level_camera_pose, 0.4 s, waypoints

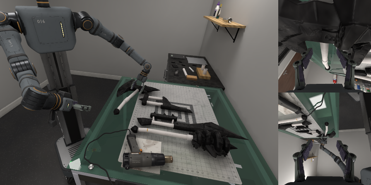R -257 456 574, 36 64 68, -90 4 44, 76. L 8 691 1122, -39 87 -30, 85 21 -49, 76. Camera 745, 3 54 84, 100 -5 0
R436614394536564568410504544076 L502673531461587470585521451076

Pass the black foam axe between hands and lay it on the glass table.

R436614394536564568410503544076 L512655531461587470585521451076
